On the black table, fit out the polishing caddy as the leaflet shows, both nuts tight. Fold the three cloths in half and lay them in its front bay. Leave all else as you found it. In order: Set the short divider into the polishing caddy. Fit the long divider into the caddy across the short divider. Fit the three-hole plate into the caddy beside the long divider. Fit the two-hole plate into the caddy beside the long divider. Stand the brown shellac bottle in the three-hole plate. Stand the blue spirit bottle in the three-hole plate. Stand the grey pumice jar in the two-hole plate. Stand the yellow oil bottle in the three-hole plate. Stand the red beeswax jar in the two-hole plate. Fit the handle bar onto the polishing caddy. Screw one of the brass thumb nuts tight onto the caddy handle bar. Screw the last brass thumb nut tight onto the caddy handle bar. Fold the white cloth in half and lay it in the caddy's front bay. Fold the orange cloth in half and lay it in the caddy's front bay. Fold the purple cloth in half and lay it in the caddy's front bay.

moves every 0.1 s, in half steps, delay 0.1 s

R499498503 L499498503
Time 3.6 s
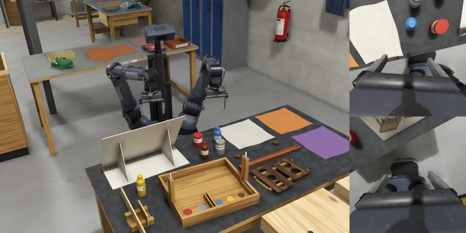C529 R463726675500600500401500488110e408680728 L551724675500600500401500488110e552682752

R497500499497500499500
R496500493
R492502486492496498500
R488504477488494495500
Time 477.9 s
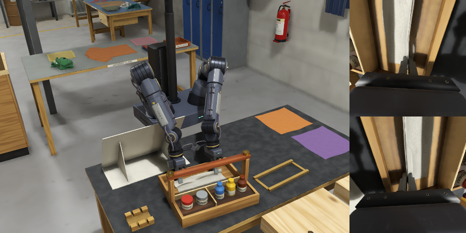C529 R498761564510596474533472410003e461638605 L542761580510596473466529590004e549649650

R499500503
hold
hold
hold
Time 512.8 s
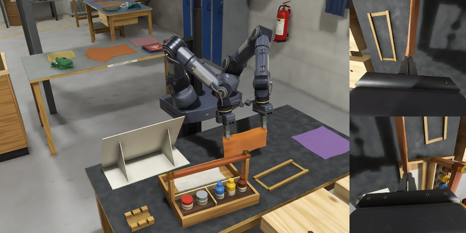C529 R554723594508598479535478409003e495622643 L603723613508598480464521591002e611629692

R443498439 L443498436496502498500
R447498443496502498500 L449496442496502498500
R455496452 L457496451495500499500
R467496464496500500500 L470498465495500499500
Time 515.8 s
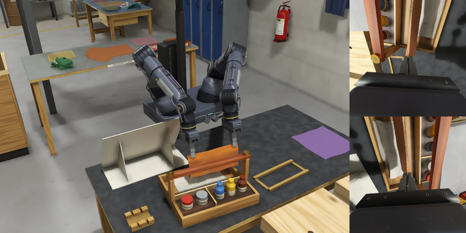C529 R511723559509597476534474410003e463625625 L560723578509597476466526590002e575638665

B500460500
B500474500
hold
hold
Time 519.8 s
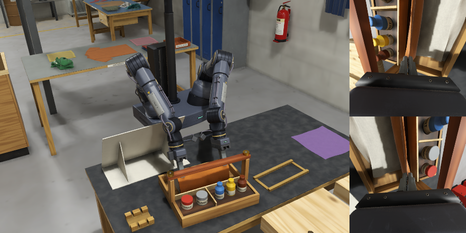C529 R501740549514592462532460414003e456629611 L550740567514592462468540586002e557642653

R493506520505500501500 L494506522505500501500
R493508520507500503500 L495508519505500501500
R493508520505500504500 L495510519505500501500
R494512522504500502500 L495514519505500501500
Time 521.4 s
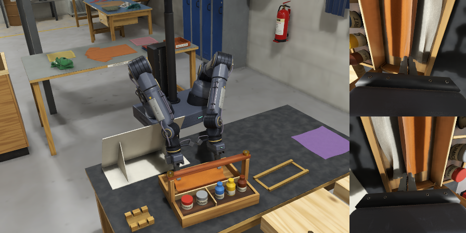C529 R496755562510595472533470411003e460633608 L545755580510595472467530589002e556645651

R498514508 L497516511
R500508507 L498510508
R499504505
L502500503
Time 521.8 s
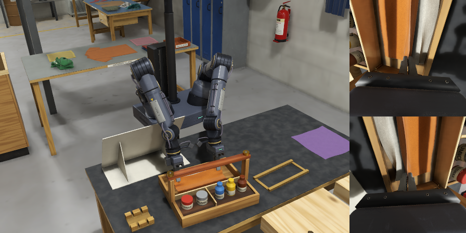C529 R496757562510595472533470411003e462633607 L545757581510596472467530590002e556646651

R500500504
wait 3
L499498503
hold
L498498501
hold
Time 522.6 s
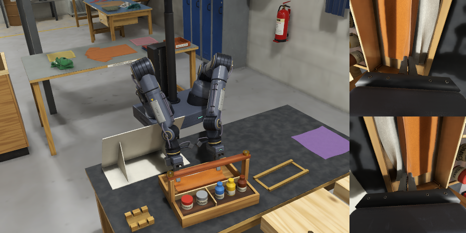C529 R496757563510595472533470411003e462633607 L545757581510595472467530590002e556646651

hold
R501498502502500499500
hold
hold
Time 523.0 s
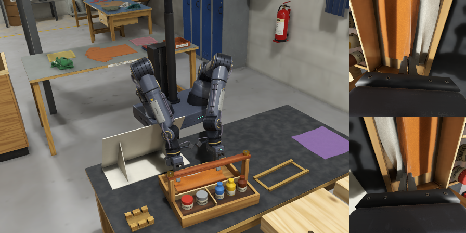C529 R496757563511596473533471410003e461634607 L545757581510595472467530590002e556646650

hold
R502498503498500501519 L500498504500500500520
hold
hold
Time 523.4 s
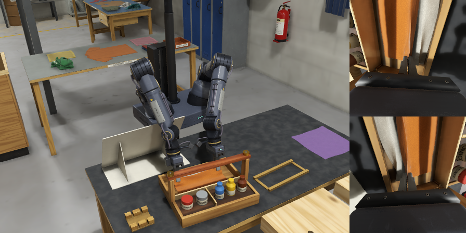C529 R496757563510595472533470411009e462633607 L544757581510596472467530590002e556646651

hold
hold
R499498503
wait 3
R500496504 L499496503
R499492505503500501500 L500494504503500501500
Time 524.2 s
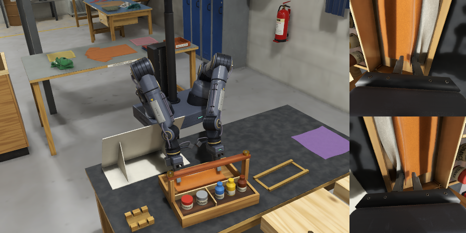C529 R496757563510596472533470410022e461633607 L544757581510596472467530590022e556646651

R498486508 L498488508
R497482511503500501509 L497482511503500501508
R499476514504500502500 L497474514504500502500
R498470515505500501500 L498470515505500501500
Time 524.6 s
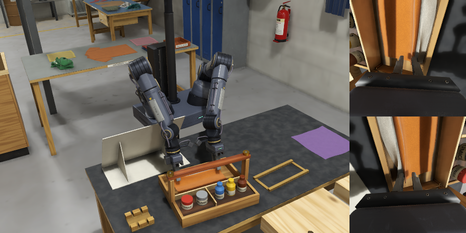C529 R495755564510596474533472410022e459632608 L544755582510596474467528590022e556645651

R496460516507500503500 L498462515508498502500
R495452515509500504500 L494454517509500504500
R498452515509500504500 L496452516509500504500
R497458514509500504500 L497458514509500504500
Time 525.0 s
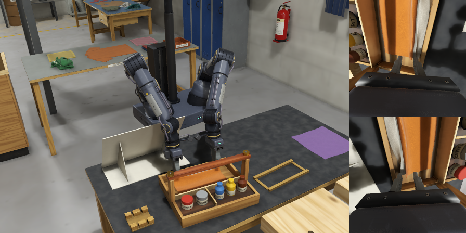C529 R494746567507598480534479408031e452628613 L543746585508598480466521592030e560639655

R497472511 L496470509
R500482507503500501500 L500482507503500501500
R501490506503500501500 L499490505
R499494503
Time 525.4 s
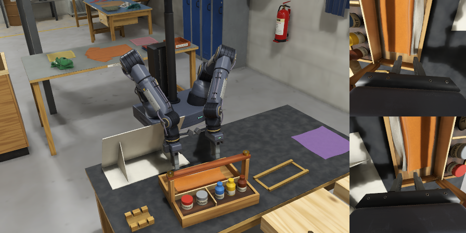C529 R494741569506598484534483408031e450626615 L542741587507598484466518592030e561638657

hold
R499498503 L502498503
hold
hold
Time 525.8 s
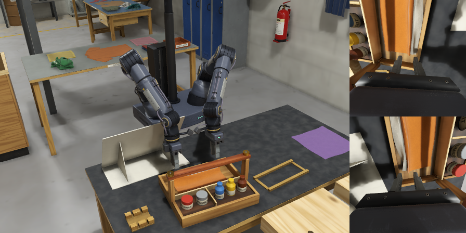C529 R494741568506599484534483408031e450626615 L542741586507598484466518592030e561638657

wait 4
L501500502
hold
hold
L502498503
hold
R505498504500500500520 L505498504501500502520
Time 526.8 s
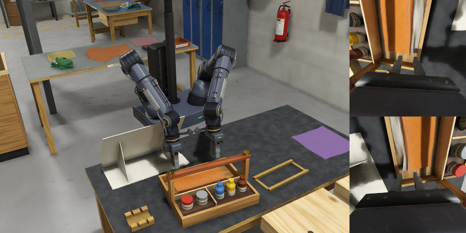C529 R494741569506599484534483408031e450626615 L543741586507598484466518592030e561638657

R509498507 L509498507
R521498511 L521496511
R534496517 L533496520
R547496524501500502500 L549496527503500501500
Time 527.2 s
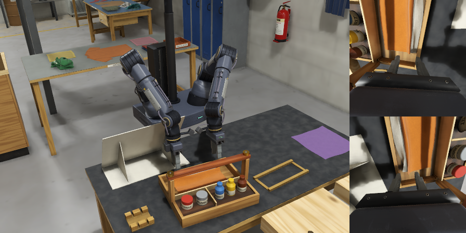C529 R496741569506599484534483408045e451626615 L544741587506599484465517592050e563637657

R560496530503498501500 L562496533504498502500
R573494533503498501500 L572496539504498502500
R583492539504498502500 L582494544504498502500
R586494542504498502500 L585494545504498502500
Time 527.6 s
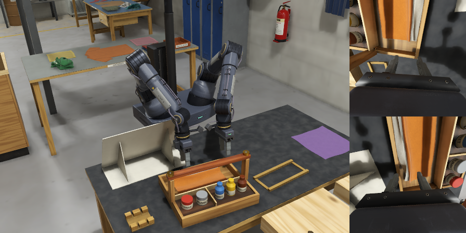C529 R510740576505599486535485408051e461627614 L559740595505599487464514592050e574634664

R586494542503498501500 L585494545505498501500
R587494541503498501500 L585494545
R585494538505498501500 L582494544503498501500
R586494540505496501500 L585494545503496501500
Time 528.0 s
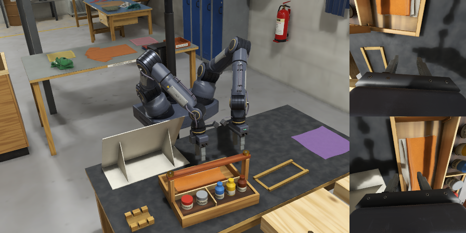C529 R526739583504599488537488408051e470628613 L575739602504599489463511592050e582632670

R587494541e555522495 L585494545505496501500
R586494542503498501500e557524499 L585494545505498501500
R585494541504498502500 L585494545504498502500
R585494541504498502500 L582496544504498502500
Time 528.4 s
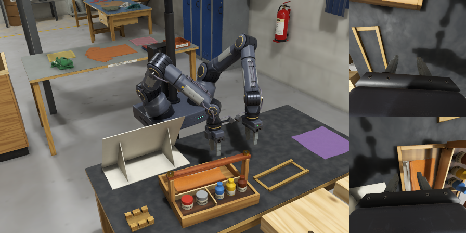C529 R547738592503600492539492408051e486633613 L595738613502600493461508592050e593631680

R586494540504498500500 L582494544504498500500
R587494541504498500500 L585494545504498500500
R585494541503496501500 L584494543503498501500
R585494541503496501500 L582494544504496502500
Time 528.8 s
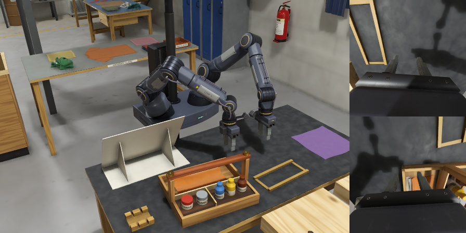C529 R565737600502600495540495409051e499639616 L613737622502600495460505591050e600632688

R583494539503498501500 L581494543505496501500
R582494537504498500500 L581494543
R574496535504498500500 L573496540503498501500
R562496530503498501500 L563494535503498501500
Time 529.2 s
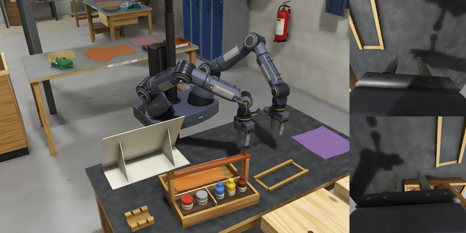C529 R581736607501600498542498409051e510645619 L629736629500600498458502591050e604634692

R553496527 L550494529
R536496518502498499500 L535496519503500501500
R521498511 L521498511
R509498504500500500500 L509498507
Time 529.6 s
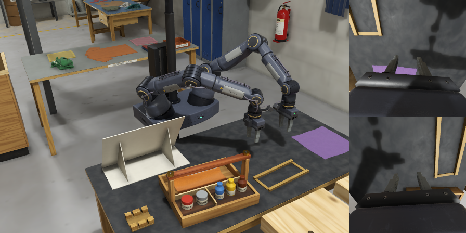C529 R593736613500600500543500410051e519652624 L641736635499600500457500590050e608637695

R504498502 L502496503
R499498503
hold
hold
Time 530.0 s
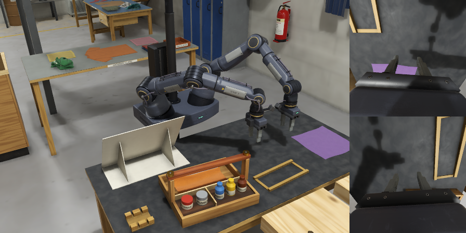C529 R595736613500600500543500410051e520652625 L642736636499600500457500590050e609637695

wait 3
R495498499 L495498499
R492498498
hold
hold
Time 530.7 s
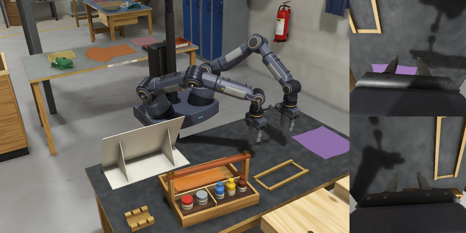C529 R594736613500600500543500410051e520652625 L641736636499600500457500590050e608637695

R498498501
hold
B500506500
B500519500
B500534500
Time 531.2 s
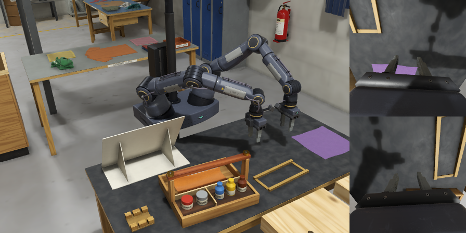C529 R594736613500600500543500410051e521652625 L642736636499600500457500590050e609637695

B500547500
L503500505 B500556501
B500558501
B500558500
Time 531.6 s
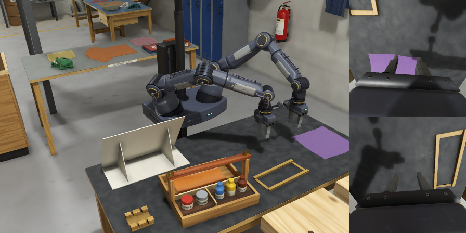C529 R613736624500600500543500410051e542652637 L660736647499600500457500590050e630637708

B500551500
B500541500
B500525501
B501511500
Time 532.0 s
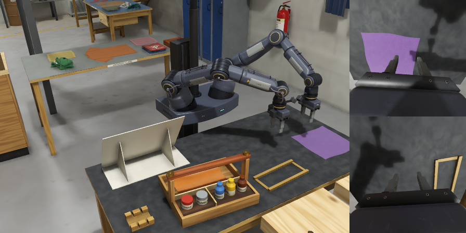C529 R631736634500600499543500410051e556652646 L678736657499600500457500590050e645637716

B504509500
B510519500
B517533500
L509504507500498500500 B523544500
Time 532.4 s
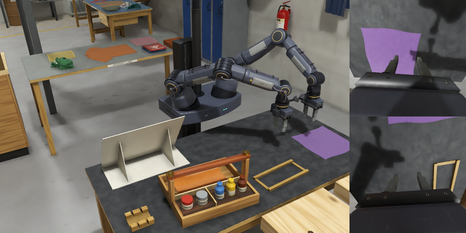C529 R633735634501600500543499410051e561652646 L681735657500600500457500590050e649637717

B527551500
B529554500
L498498501 B528553500
B524547500
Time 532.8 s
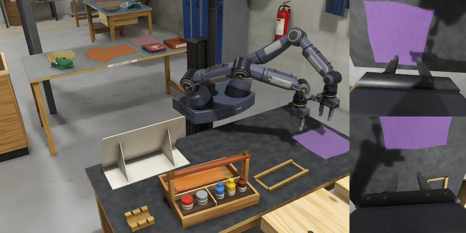C529 R661736636500600500543500410051e590652648 L709736659500600500456500590050e678637718

B520539500
B515528500
B508516500
hold
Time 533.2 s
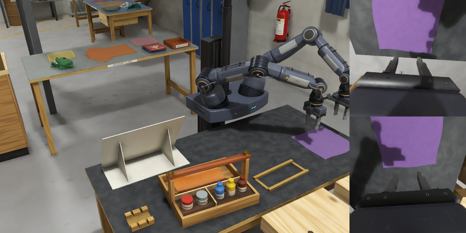C529 R677736637500600499543500410051e602652649 L724736660500600500456500590050e691636719

hold
hold
hold
hold
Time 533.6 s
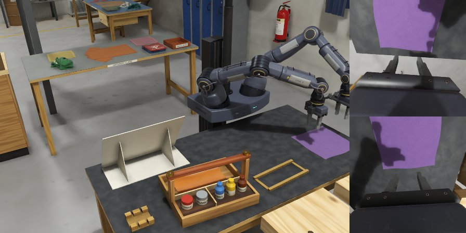C529 R677735637500600499543499410051e604652649 L725735660500600500457500590050e692636719

hold
hold
hold
hold
hold
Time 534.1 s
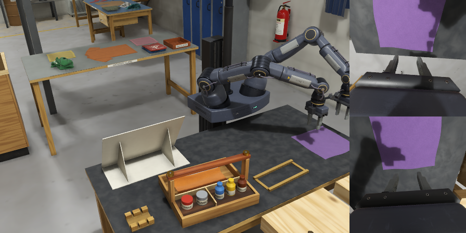C529 R678736637500600499543500410051e604652649 L726736660500600500456500590050e692637719

R496504500 L497504499
R496512500 L496512500
R495528499 L495526499
R493540497 L493538497
R492556495 L492556495
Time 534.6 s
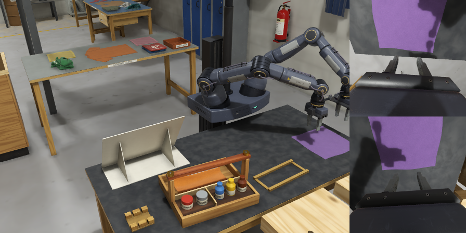C529 R678739637500600500543500410051e604653648 L725739660500600500456500590050e693638718

R491566493 L492566495
R492572495 L492572495
R493568497 L492568495
R495558499 L493556497
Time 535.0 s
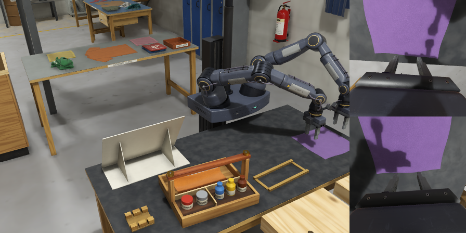C529 R677754636500600500543500410051e607662647 L724754658500600500456500590050e696647712

R496544500 L497542499
R498532501 L498530501
R498522501 L498524501
R497514499 L498516501
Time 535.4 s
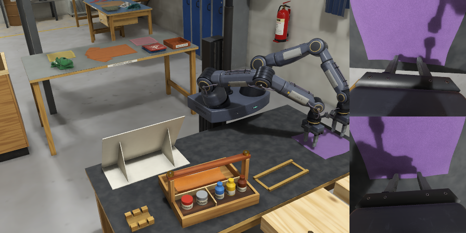C529 R677763636500600500543500410051e608666646 L724762658500600500456500590050e697651710

R497508499 L498508501
L498502501
R497500502
hold
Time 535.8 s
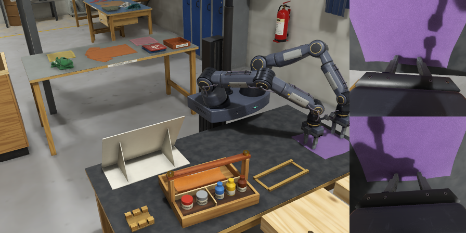C529 R677765635500600500543500410051e609668646 L724765658500600500456500590050e698653710

hold
hold
R497500499 L496498500
R497502499 L496502500
R498506501 L496504500
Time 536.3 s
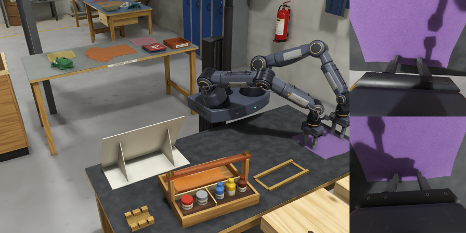C529 R676765635500600500543500410051e609668646 L724765658500600500456500590050e698653710

R498506501 L497504499
R498506501 L497504499
R497506499 L498504501
R497506499 L497504502
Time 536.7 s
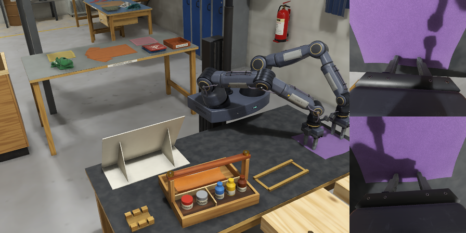C529 R677767635500600500543500410051e609669646 L724767658500600500456500590050e698654709

R497508499502500499497 L497506502
R497506499500500500509
R497506499500500500490
R497506499500500500505 L497504502500500500490
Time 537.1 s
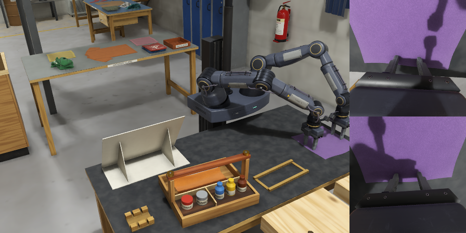C529 R677767635500600500543500410051e609669646 L724767658500600500456500590050e698654709

hold
R497504502
hold
hold
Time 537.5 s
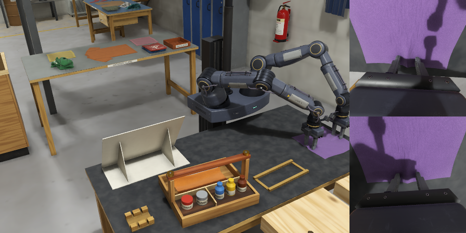C529 R677767635500600500543500410046e609669646 L724767658500600500456500590041e698654709

R497504502500500500496
hold
R496504500500500500495
hold
L498502501
hold
L497504502
R497506502 L497504502
